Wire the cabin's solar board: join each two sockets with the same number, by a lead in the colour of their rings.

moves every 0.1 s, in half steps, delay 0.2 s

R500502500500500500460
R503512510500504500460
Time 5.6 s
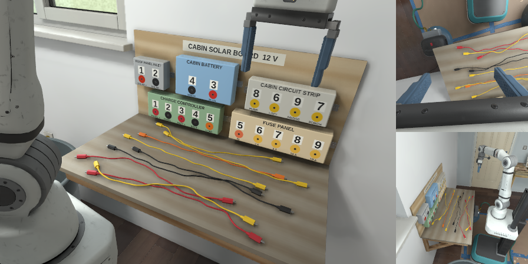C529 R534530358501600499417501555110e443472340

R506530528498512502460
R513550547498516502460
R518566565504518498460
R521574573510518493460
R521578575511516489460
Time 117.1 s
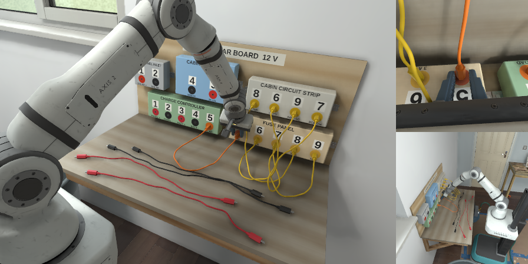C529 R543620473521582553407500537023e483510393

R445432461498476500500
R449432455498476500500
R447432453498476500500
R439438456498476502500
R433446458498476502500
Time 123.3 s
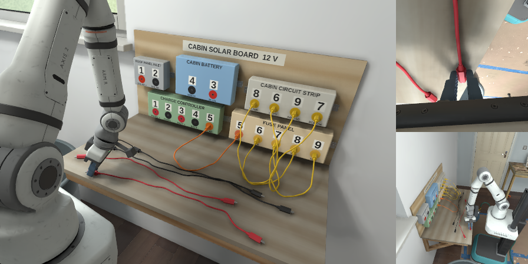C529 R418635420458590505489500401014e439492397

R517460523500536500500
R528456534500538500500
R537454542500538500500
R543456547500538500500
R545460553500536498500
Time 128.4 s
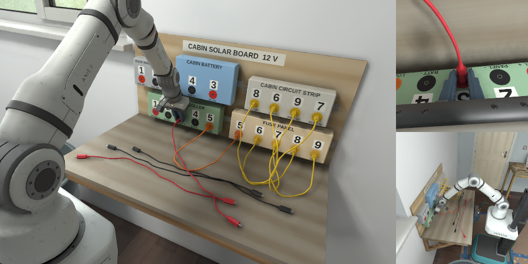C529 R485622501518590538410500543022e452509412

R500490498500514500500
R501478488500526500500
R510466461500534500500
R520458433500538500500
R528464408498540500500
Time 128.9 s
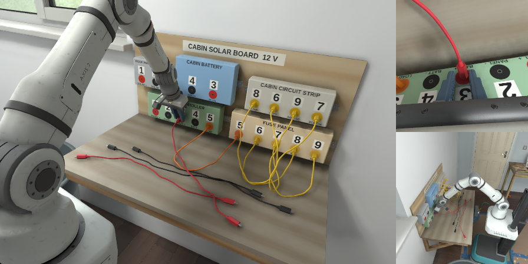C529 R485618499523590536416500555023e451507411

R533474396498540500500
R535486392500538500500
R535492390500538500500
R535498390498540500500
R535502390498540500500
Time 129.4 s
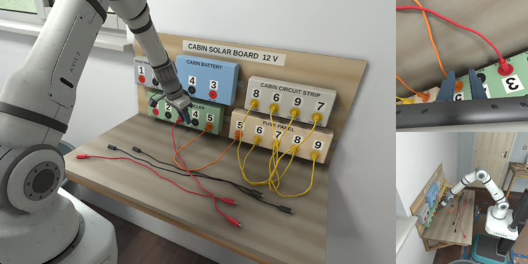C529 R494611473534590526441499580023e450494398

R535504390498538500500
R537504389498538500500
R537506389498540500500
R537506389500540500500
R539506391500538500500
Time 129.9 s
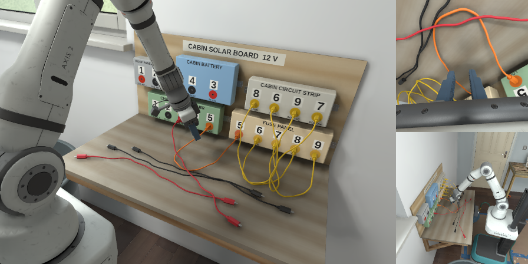C529 R504611444540591512473500596023e452487386

R539508391498538500500
R539510393498540498500
R539510393498540498500
R539512391498538500500
R539516393500538500500
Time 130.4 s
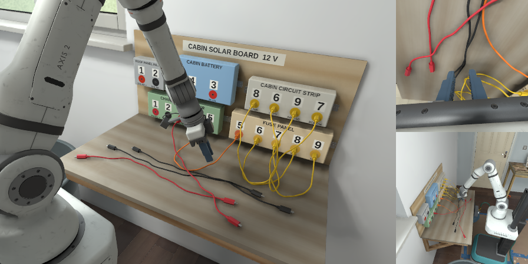C529 R515613415542591496509500600023e457484377

R539524395500538500500
R540530397498538500500
R536542404498538500500
R531550414498538500500
R522548436498534500500
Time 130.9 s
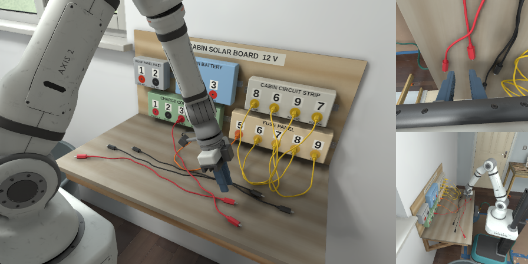C529 R526619387538591482543500590023e467485369

R514538461500526498500
R505520482500514498500
R502506494
R500502500
R500502502500500500500
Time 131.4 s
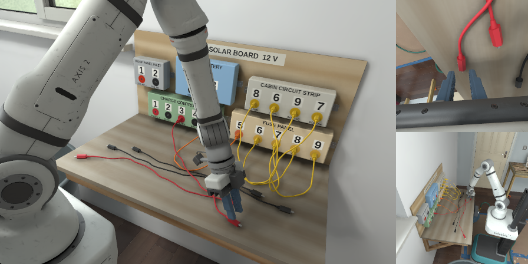C529 R531628375533591474563500578023e478491369

hold
hold
R500516500
R500530500
R502536500500502500500
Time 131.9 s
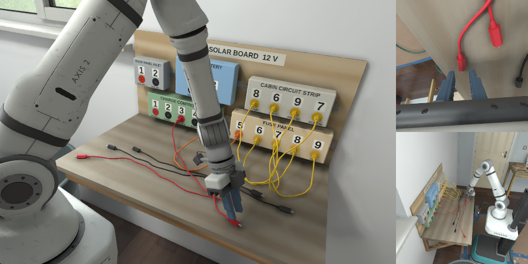C529 R531628375533591473563500578023e478491369

R500532500
R500518498
hold
R500502500
hold
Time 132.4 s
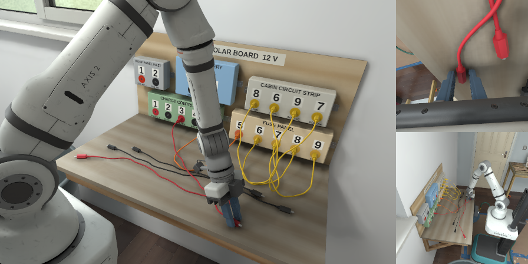C529 R531635375533591473563500577023e483496372

R500502500500500500476
hold
hold
hold
hold
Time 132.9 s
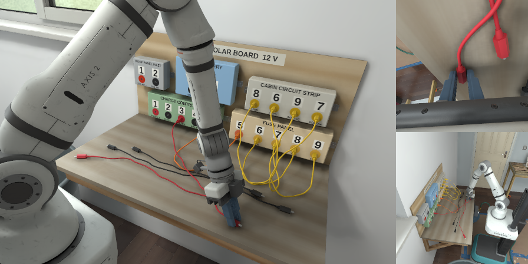C529 R531635375533591473564500577013e483496372

hold
R500500500500496500500
R500490502500486500500
R500478504500474500500
R497464516500466500500
R492456531500462500500
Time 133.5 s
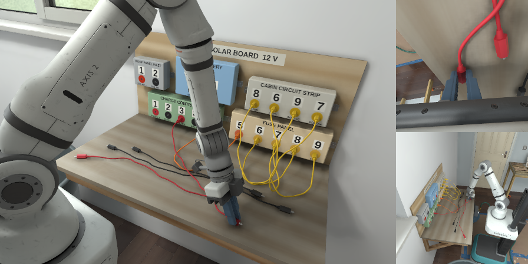C529 R531633375534591475558500582013e482495371

R487450547500460500500
R483446555500460500500
R480444565500462502500
R479442574500462502500
R477444582502462500500
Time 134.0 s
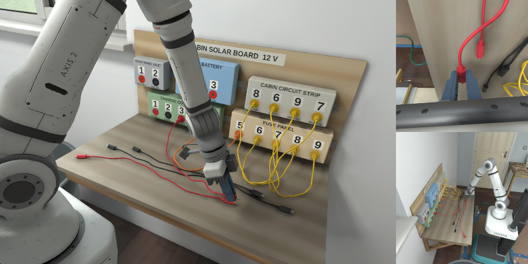C529 R528620386541591489526500597013e470486367

R477446586502460500500
R478450590500460500500
R478452594500462500500
R480456597500462502500
R483460603502460502500
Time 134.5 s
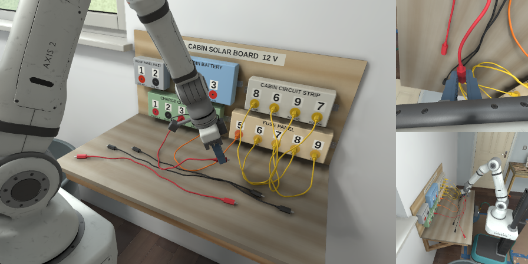C529 R521605408542591504490501599013e456480366

R487464607502460500500
R487470609500460500500
R489474611500460500500
R493478613502460500500
R495480613502460500500
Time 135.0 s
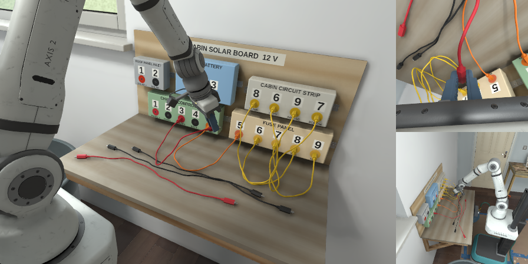C529 R516594437538591518455501590013e452480370

R495482611500460500500
R495484607500460500500
R496488600502460500500
R498490588502460500500
R499492574502462500500
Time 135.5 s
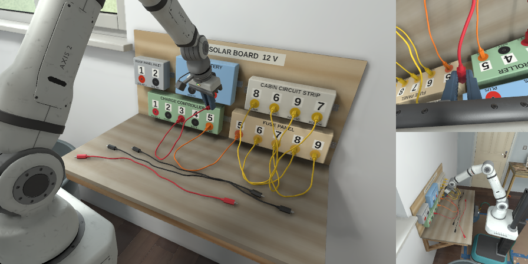C529 R514589466529591530426501568013e455485381

R497494552502466500500
R498498532500474500500
R499498516500484500500
hold
hold
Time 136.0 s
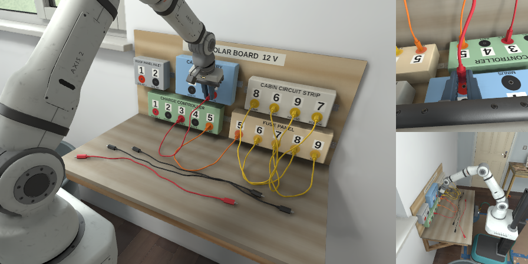C529 R513587481518591538410500543013e459491389

hold
hold
R504502506
R507502512
R509502513
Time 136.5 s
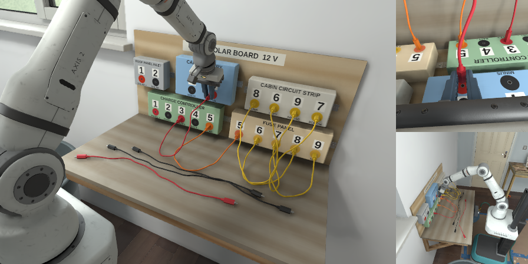C529 R513587482518591538409500542013e459492389

R507502516
R509502519
R512502525
R516502531
R516504533
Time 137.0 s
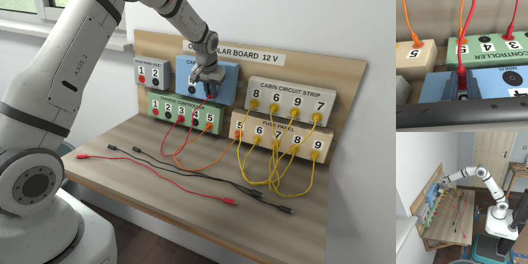C529 R515587485517591537409500542013e461494392

R514502529
R514502527
R507502516
R500502502
R500502500
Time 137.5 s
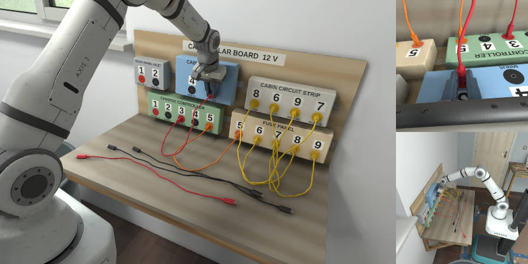C529 R515587486517592536409500542013e462496394

hold
R500502500
hold
R500502500502500500511
hold
hold
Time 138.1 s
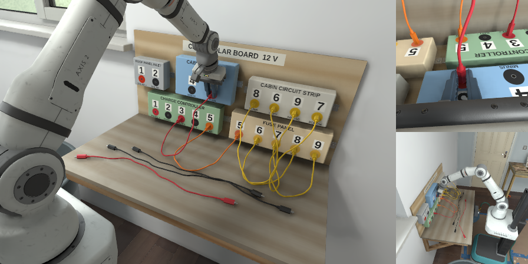C529 R515587486518591538409500542013e461495392

hold
R498500498500498500500
R496490496500488500500
R492478495500476500500
R481470487500468500500
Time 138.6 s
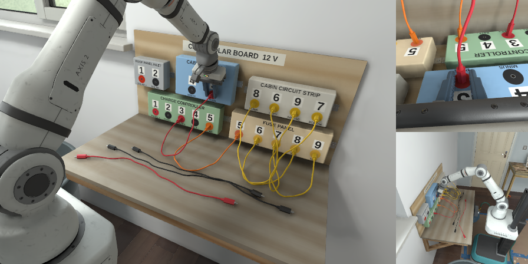C529 R515587486517591539409500541024e461494392

R465468480500464500500
R448472473500462500500
R436476470500464500500
R426488467500464500500
R417502463500464500500
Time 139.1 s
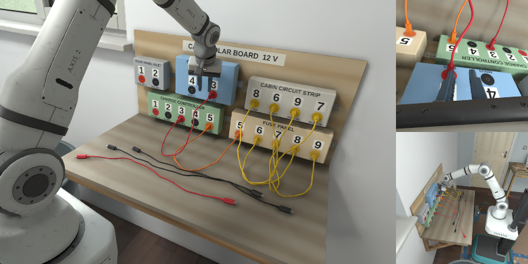C529 R506579481505591542401500511024e459489386

R413522461500464502500
R411540460500462502500
R411556462500462500500
R414564465500464500500
R418572467500464500500
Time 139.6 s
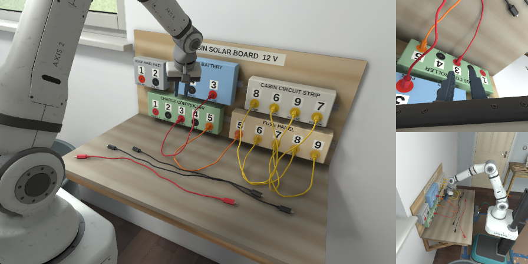C529 R484584470490591541403500477024e451483378

R422578471500464500500
R426584473498464500500
R428586477498462502500
R433588480500462502500
R439586484500464500500
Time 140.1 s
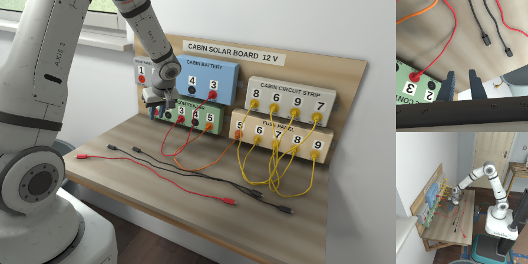C529 R463604462478591535416500446024e448484382

R445580487500464500500
R453570491500464500500
R468552494502468500500
R480534495502474500500
R490518497500486500500
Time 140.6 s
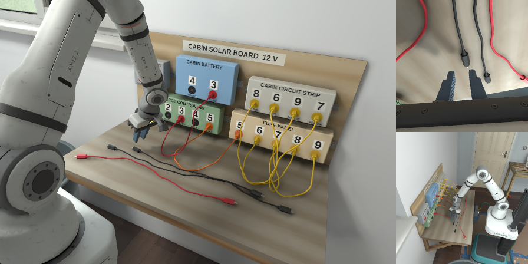C529 R448625458467591526439500421024e450493395

hold
hold
hold
hold
R498518500
R496532500
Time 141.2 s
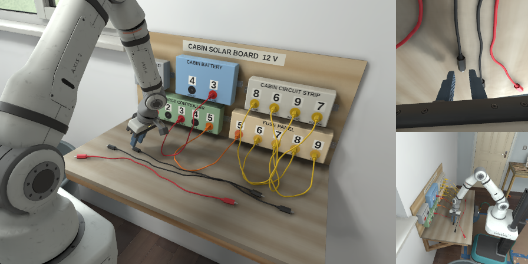C529 R446628458465591523446500416024e450496399

R496538502
R498532500
R500518500
hold
R500502500
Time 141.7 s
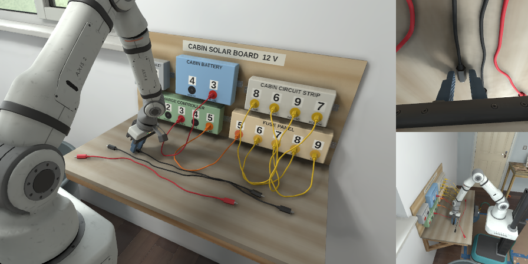C529 R445635458465591523446500416024e452500403

hold
R500502500500500500476
hold
hold
hold
R500500500500502500500
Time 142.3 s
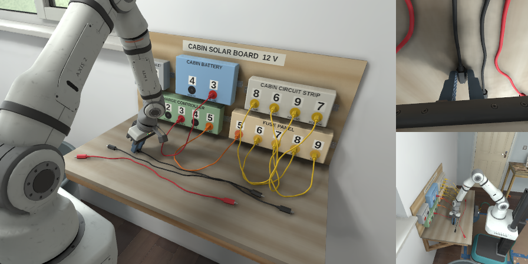C529 R446635458465591523446500416016e452500404

R502490500500514500500
R504476500500526500500
R514460493500532500500
R525448486500534500500
R537440482500536500500
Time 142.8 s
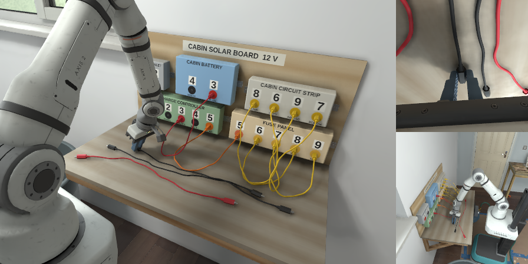C529 R446633458467591526438500422014e451498402

R547436479500536500500
R555436480500536500500
R559438484498536500500
R562446494498536500500
R567456506500536500500
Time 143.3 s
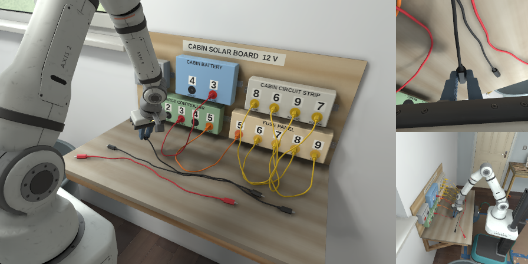C529 R457616454477591536416500446014e449486386

R570474522500536500500
R570492536500536500500
R567510550500536498500
R564520562500536498500
R558530568500538500500
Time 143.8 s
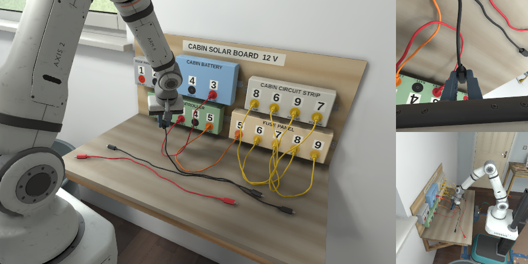C529 R474606457490591541403499477014e451484380

R555538573500538500500
R551542573500536498500
R545542569500536498500
R538538562500536500500
R532534554500536500500
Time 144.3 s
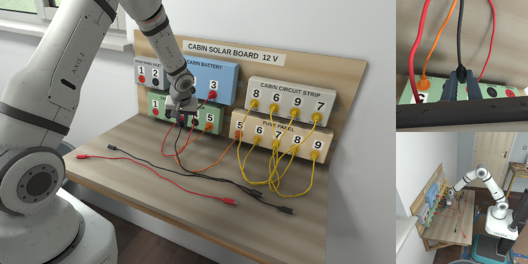C529 R490614476504591541401500511014e457495394

R523526539502532500500
R514518523502526500500
R505508510500516500500
hold
R500502500
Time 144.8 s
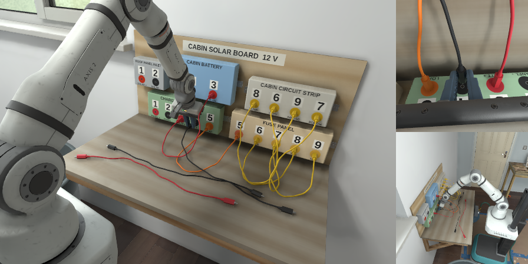C529 R497622488516591539408500540014e459505405

hold
hold
hold
R504500506
R507500514500502500500
R509502517
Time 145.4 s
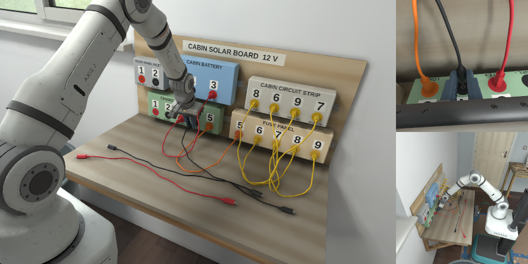C529 R497622489517591538409500542014e459505406

R507502518
R509502519
R514502527
R518502537
R514504529
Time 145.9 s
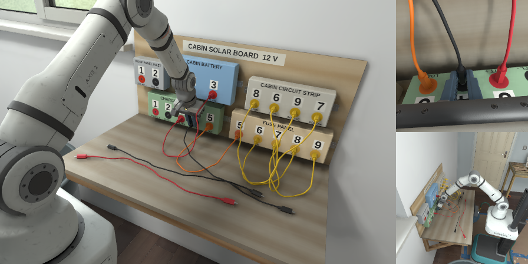C529 R499622492517591536410500543014e460508408

R514502529
R514502527
R507502512
R500502498
R498502496
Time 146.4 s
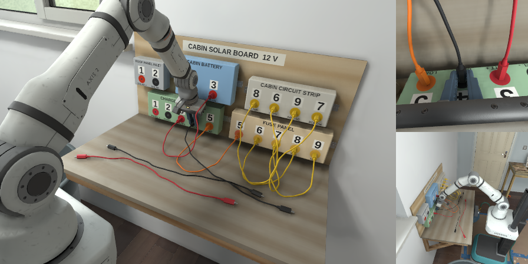C529 R500622494516592535409500542014e461510409

hold
hold
R498502496500500500510
hold
hold
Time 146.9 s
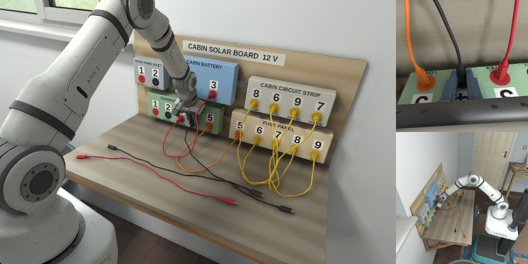C529 R500622494518591538410500543014e460508408

R500500498
R500500498500502500500
R500490496500510500500
R497476490500520500500
R494458466500526500500
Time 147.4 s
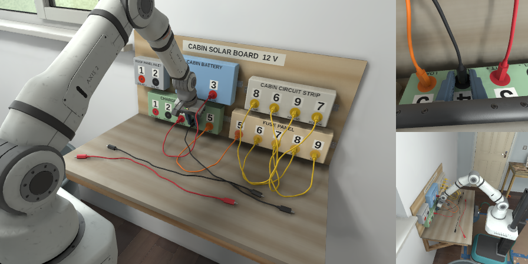C529 R500622493518591538410500544024e460508408

R488444441500528500500
R487434423500528500500
R487434415498528500500
R492438408498528500500
R498442404500528500500
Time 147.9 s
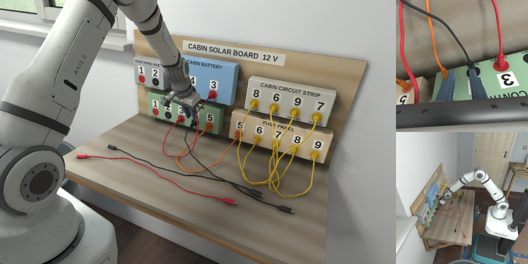C529 R498608480527591533423500564024e454497398

R508448399500528500500
R519456397498528500500
R536472398498528500500
R552486399498528500500
R564498406498528500500
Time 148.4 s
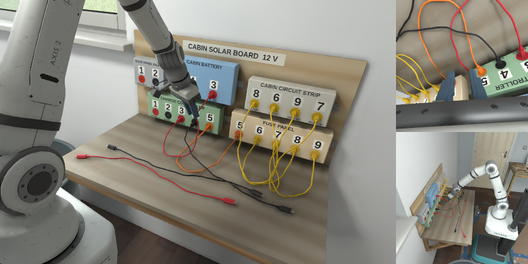C529 R500594454534591525442500582024e448482378

R570508411500530500500
R577518417500530500500
R579522419498528500500
R581528423498528500500
R584534429500528500500
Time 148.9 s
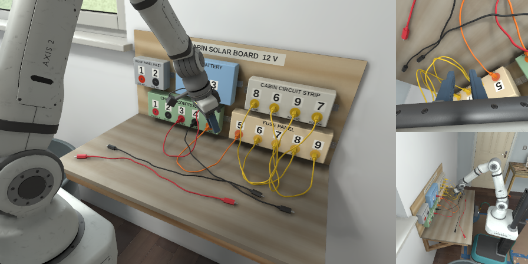C529 R519595430539591515466499594024e452479369

R584538433500528498500
R582542433498528498500
R580546435498528500500
R580550435500528500500
R580552437500528498500
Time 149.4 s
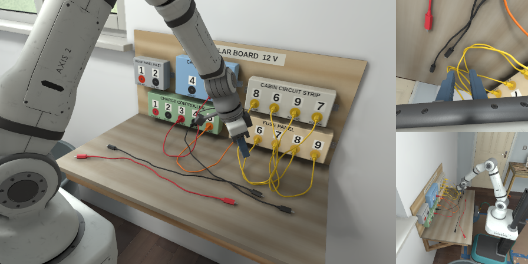C529 R541604411541591504491500600024e465484369

R576552439500528498500
R570552441498528498500
R565552446498528500500
R551552457500528500500
R540550467500528498500
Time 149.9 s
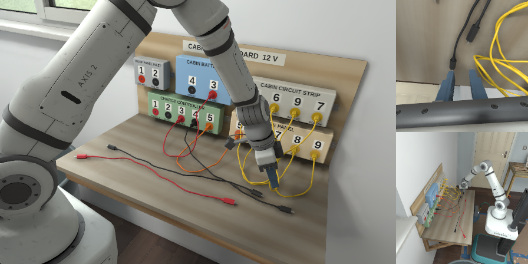C529 R562618395541591492517500598024e483495369

R525538480500524498500
R513526487500518498500
R506512494500510500500
hold
hold
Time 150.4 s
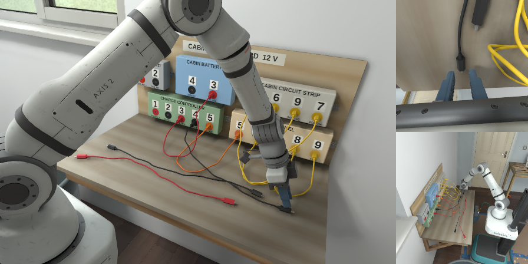C529 R570628389539591484538500593024e494504370

hold
R500516500
R500530500
R500536500
R500530500500502500500
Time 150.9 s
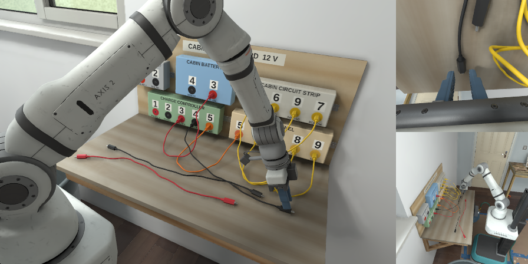C529 R570630389539591484538500592024e494505371

R500518500
hold
hold
R500502500500500500475
hold
hold
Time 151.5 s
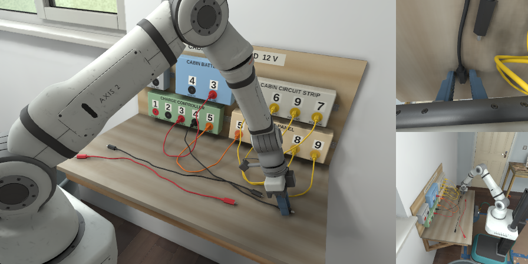C529 R570635389538591484539500592024e497509372

hold
hold
hold
R500500500500498500500
R500490500500490500500
R498476502500482500500
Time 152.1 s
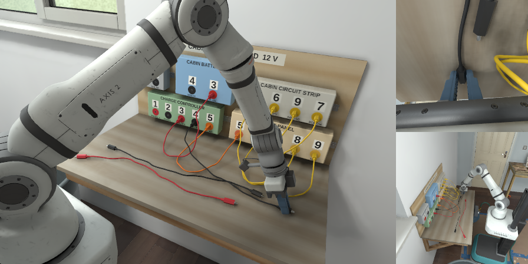C529 R570635389538591484539500592014e497509372

R484460507500476500500
R467448514500474500500
R449440521500474500500
R438438526500474500500
R428438531500474500500
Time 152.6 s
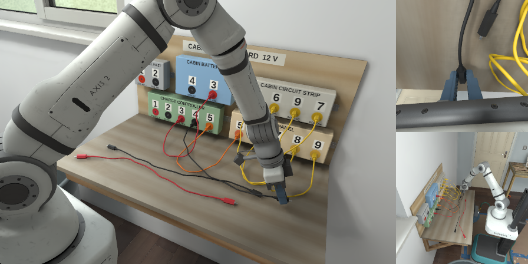C529 R566625391541591491521500598014e491502369

R420442535500474502500
R414448540500474502500
R410452542500474502500
R407456546500474500500
R407460550500474500500
